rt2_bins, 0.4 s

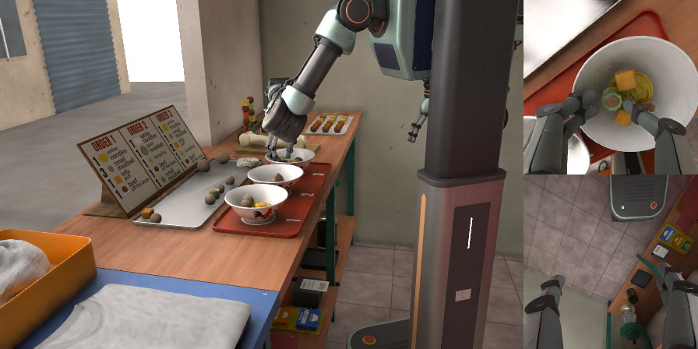R 389 -223 917, 0 0 -100, 0 100 0, 126, tips 0 -75 146, 12 74 147, -12 74 147. L 363 360 916, 0 0 -100, 40 -92 0, 34, tips 0 26 145, 12 -27 147, -12 -24 146. Base. Camera -1089 731 1380, 92 -19 -33, -22 -97 -5

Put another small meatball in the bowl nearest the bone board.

0 128 128 128 128 128 128 0 128 128 128 128 128 128 128 128 128 123 171 151 134 134 53 171 128 130 128 128 128 128 128 126 128 128 128 128
